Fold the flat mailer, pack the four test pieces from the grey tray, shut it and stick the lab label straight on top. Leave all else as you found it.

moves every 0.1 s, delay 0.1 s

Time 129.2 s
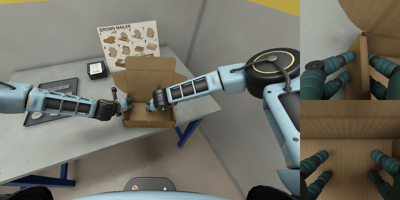C552 R509640345498590543600502501062t519461631i519539631m481537631r481461631e570546303 L465634347517573567597477501007t518523630i519500628m481494629r481521630e398550289 E500552

Rm500497500 Li499521485m499533473r499487495
Li499520486m499533473r499487495
Rm500498500 Li499520486m499533473r499487495
Li499520486m499533473r498488495
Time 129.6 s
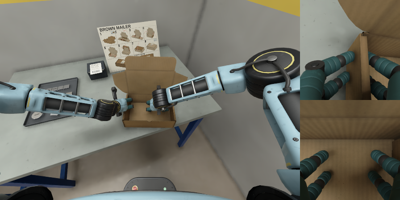C552 R509640345498590543600502501062t519461631i519539631m481537631r481461631e570546303 L465634347517573567597477501007t518523630i519500627m481494629r481521630e398550289 E500552

L500497499500499497500i499520486m499533473r498488495
Rm500499500r500493501 L500497499499499494500i499520487m499533473r498488496
L499497499499499492500i499519487m499533473r498488496e487508490
L499497499499498490500i499519487m499533473r498488496
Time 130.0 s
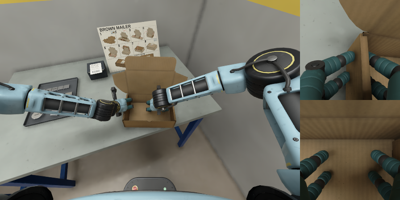C552 R509640345498590543600502501062t519461631i519539631m481538631r481461631e570546303 L465634347518572567597475500006t518523630i519500628m481494629r481521630e397550289 E500552

Rm500499500r500493502 L498497499500498489500i498519487m499533472r498489496
L499496499500498491500i498518488m499532473r498490496e487509488
Rm500499500 Li498516489m499533472r498493497e491508491
Rm500499500 L500496500i498514490m499532474r498495498
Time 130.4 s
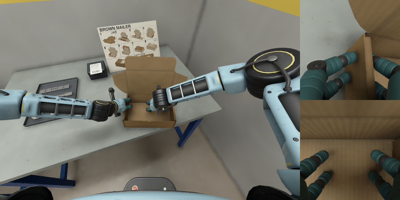C552 R509640345497590543600502502062t519461631i519539631m481538631r481462631e571546303 L465635347524571567595468500004t518523630i519503627m481494629r481517629e394553285 E500552

Rm500501500r500492501 Li498513491m499532473r498497499
Li498513491m498532474r498497499
Li498513491m498532473r498497499
Rr500491501 Li498513492m498533473r498497499
Li498513492m498533472r498497499
Li498512492m498533473r497497499
Li498512492m498533472r497497499
Rm500502500 L500496499500498498500t501477491i498510494m498530476r497500500
L501497499500498503500t501480493i497505497m498527480r497505502
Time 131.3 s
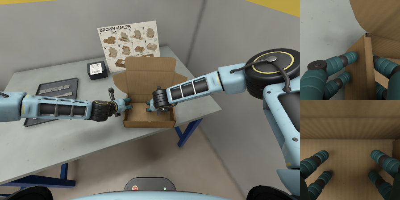C552 R509640345497590543600503502062t519461631i519539631m481538631r481462631e571546303 L465635347524571566595467500004t518523630i519503627m481494628r481516629e393555285 E500552

L502498499500498509500t501482493i497502499m498525482r497509502e509502508
Rm500503500r500490501 L504499499500498515500t501484494i497501499m498523484r497510502
L504501499499498518500t501486495i498501499m498521485r500500499
Rm500503501 L505501499499498519500t501487496i498501499m497520486r500498499
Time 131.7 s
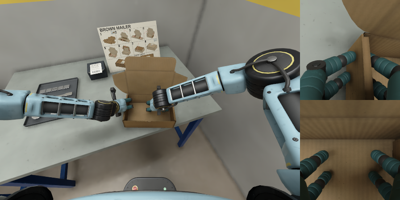C552 R509640345497590544600502502062t519461631i519539631m481538631r481462631e571546303 L465635348518572567597476500004t518522629i519501628m481495628r481523631e395554287 E500552

L505502499500499519500t501489496i498503498m497519487r500498499
Rm500503501 L504503498502499514500t501490497i498504498m497518488r500501500
Rr500489501 L503504497505499508500t501492497i498506497m497517489
Rm500504501 L502505496507499503500i498506498m497516490r500502501
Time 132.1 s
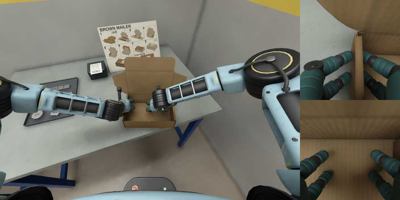C552 R509640345498590544600501501062t519461631i519539631m481538631r481462631e570546304 L466635348504574567600494501005t519519629i519498628m481496627r481522630e403553293 E500552

L504506495508499501500i498507497m497516490e507508504
L509509492508500499500i498506498m497515491e527486516
Rr500489500 L505509494508500500500i498506497m497514491e547463523
L502507496506500500500t499494499i500512493m500510496e547460521
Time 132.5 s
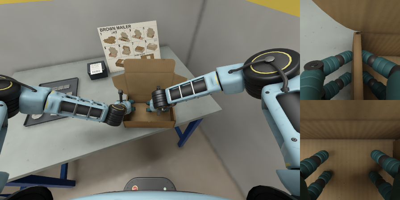C552 R510640345499590544600501501062t519461631i519539631m481539631r481462632e570546304 L466637348499567574600499502005t520519629i519497629m481497627r481524631e406555294 E500552

Le534473513
Lt499495499m500510496
Rm500501501 L499507498
hold
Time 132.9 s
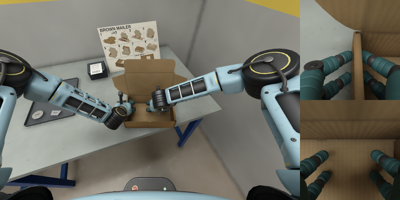C552 R509640345499590544600500501062t519461631i519539631m481540631r481460632e569546304 L466637348500565576600498501005t519519629i519497629m481497627r481525631e416543300 E500552

Rr500491499
Rm500501500
Lr500501500
R501503500r500495500 Lt499491497i500515491m500513494r500496499
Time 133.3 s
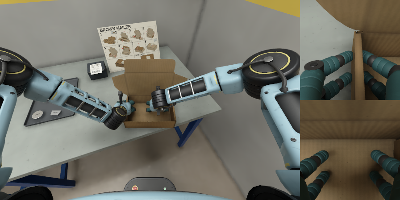C552 R509640345499590544600500501062t519461631i519539631m481540631r481457631e569546304 L466637348500565576600498502005t519519629i519498628m481497627r481525631e417543300 E500552

R502486499r500496500 Lt499483493i500524482m500522485r500482494
R502465499m500500501r500497500 Lt500481491i500526479m500525482r500479492
R503444499r500502500e514465492 Li500526479
R505435497500502501500m500499500r500506500e517460489 Lr500485494
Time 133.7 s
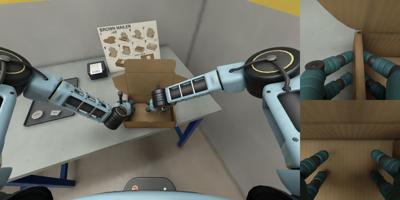C552 R510637344499590544600500501062t519461631i519539631m481541631r481454631e571544303 L466637347500565576600498501003t519519629i519500628m481499626r481519629e417542299 E500552

R514437495497506503500r500507500 Li500525480
R525444492494511505500
R540457489489518509500
R553469486486523512500
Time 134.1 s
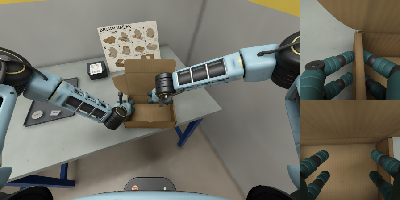C552 R513618343499591542600503496062t519461631i519539631m481540631r481459631e578533299 L466637347500565576600498501003t519519629i519500628m481499626r481519629e417542299 E500552

R560479484483527514500
R563484484483529515500
R564486483482529515500e556507460
R564486483482529515500 L499505498m500521485r500483494
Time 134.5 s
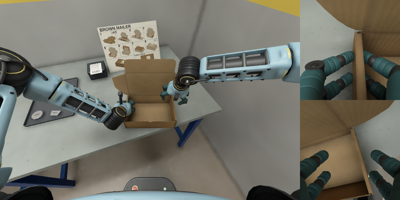C552 R529610339495596528594514469062t519461631i519539631m481539631r481460631e596532290 L466637347500565576600498501003t519519629i519500627m481501625r481520629e417543299 E500552

R563486483482529515500 L499503498e498507500
R563486482481529515500 L499500498e496508499
R564486482482529515500 L499497498e493506498
R561487483483528514500 L499495498e490504497
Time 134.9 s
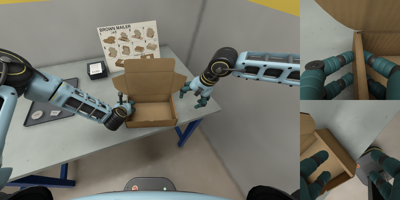C552 R549606333486598513577520439062t519461631i519539631m481539631r481460631e612535275 L466637347500564577600498502003t519519629i519500627m481501625r481520629e416543299 E500552

R544490486487521511500 L499494498
hold
R509497495 L498499499
hold
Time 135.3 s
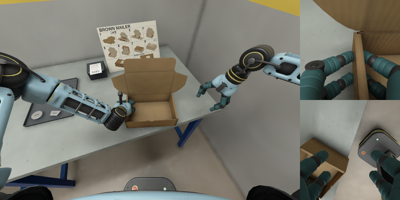C552 R564603329474597503556518419062t519461631i519539631m481539631r481460631e620540263 L465635346499564577600499502003t519519629i519500627m481501625r481520629e414544298 E500552

hold
hold
hold
hold
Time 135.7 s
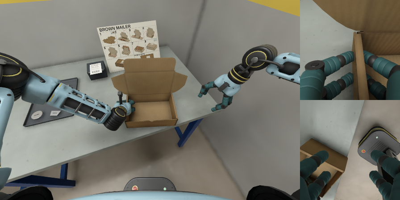C552 R565602328474597502555517418062t519461631i519539631m481539631r481460631e621541263 L465635346499564577600499502003t519519629i519500627m481501625r481520629e414544298 E500552

R498499499
L498499498
Lm500520486r500482493
hold
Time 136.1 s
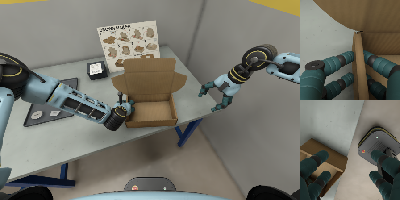C552 R565602329474597502555517418062t519461631i519539631m481539631r481460631e620541263 L465635346499564577600499502003t519519629i519500627m481501625r481520629e414545298 E500552

hold
hold
B502502501
B508509504
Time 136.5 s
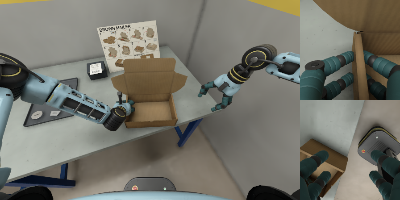C552 R565602329474597502555517418062t519461631i519539631m481539631r481460631e620541263 L465635346499564577600499502003t519519629i519500627m481501626r481520629e413544298 E500552

B517518508
B526528512
B533537516
B538544518
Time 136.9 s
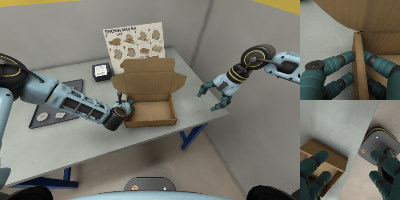C552 R564602329474596503555517418062t519461631i519539631m481539631r481460631e618540265 L464635347499563577600499502003t519519629i519500627m481501626r481520629e411545299 E500552

B542547520
L500499498 B544549521
B543549521
B541546519
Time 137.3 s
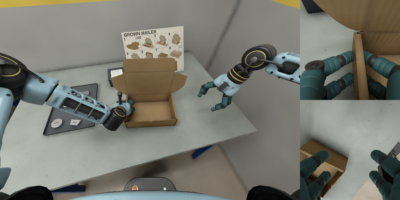C552 R565602329474597502555517418062t519461631i519539631m481539631r481460631e623540260 L465635346499564577600499502003t519519629i519500627m481501626r481520629e417544296 E500552

B537541517
B531534515
B523526512
B515516507
